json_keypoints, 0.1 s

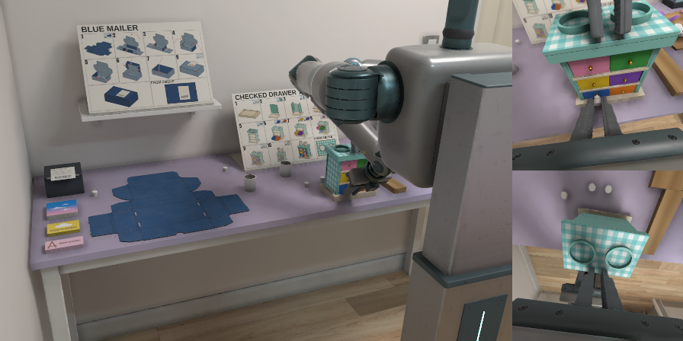R 479 -37 177, -37 0 -93, 0 -100 0, 14. L 452 -8 38, 71 0 -70, 0 -100 0, 16. Base. Camera -884 782 762, 87 -30 -39, -32 -95 1
{"right": {"points": [523.7, -37.0, 288.0, 479.1, -19.7, 176.6, 479.2, -53.9, 176.5]}, "left": {"points": [366.4, -7.5, 122.7, 451.5, -26.1, 38.1, 451.7, 10.2, 38.1]}, "base": [0.0, 0.0, 0.000]}

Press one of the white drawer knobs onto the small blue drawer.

{"right": {"points": [522.0, -37.1, 273.1, 477.0, -19.7, 161.9, 477.0, -53.9, 161.8]}, "left": {"points": [377.6, -7.7, 121.5, 462.5, -18.2, 36.8, 462.6, 1.8, 36.8]}}
